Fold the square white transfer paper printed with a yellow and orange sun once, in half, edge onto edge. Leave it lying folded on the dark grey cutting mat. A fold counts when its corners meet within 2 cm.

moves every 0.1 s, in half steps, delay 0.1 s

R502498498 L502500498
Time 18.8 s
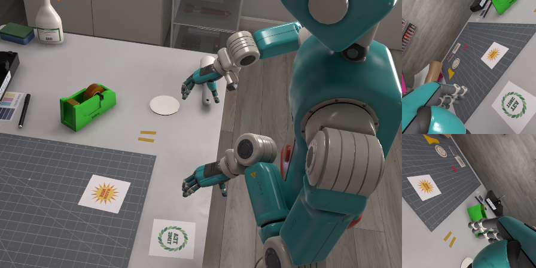C543 R514679473500600500401500511063t510492581i514570582m503570583r492570580l481569568e583633484 L518688411500600500599500488064t510508581i514431582m503430583r492430580l481431568e552666359

Rt500499500i500502500
Rt500495498i500507497m500504498r500502499
Rt500489494i500513493m500510495r500507496l500504498
Rt500486490i500516489m500514491r500511494l499507495
Rt499488490i500512490m500513490r500512492l499512490
Rm500509493r500512491l498512488
Rt500497497i500503496
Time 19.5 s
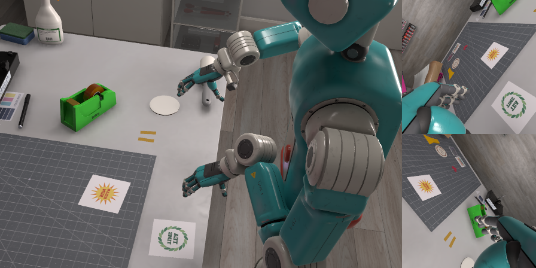C543 R514679473500600500401500511063t509477571i514585573m503585573r492582573l481578561e583633484 L518688411500600500599500488064t510508581i514431582m503430583r492430580l481431568e552666359

hold
hold
hold
Lr500507501l500501501
Li501500500m501500500r500528496l501516505
Li502500500r501542478l504536497
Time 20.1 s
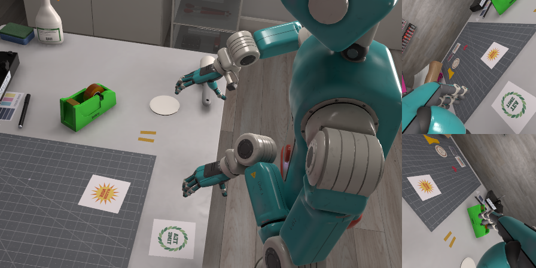C543 R514679473500600500401500511063t510476570i514587570m502588571r492588568l479583555e583633484 L518688411500600500599500488064t510508581i514431582m503430583r492434581l481432568e552666359

Lm501500500r502534465l505541479
Lr501515471l503526470
Lr500503486l501507475
Lr500500497l500500490
Lr500500498
